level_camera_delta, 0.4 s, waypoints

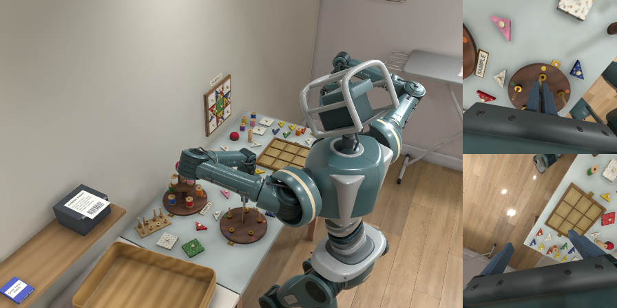R 446 939 1561, 0 100 0, -96 -1 -27, 110. L 46 1150 1190, -1 100 0, 96 1 -27, 6. Base. Camera 1241, 0 61 79, 100 1 0

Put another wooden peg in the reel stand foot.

R500500500 L506513499500498499494 B500500500
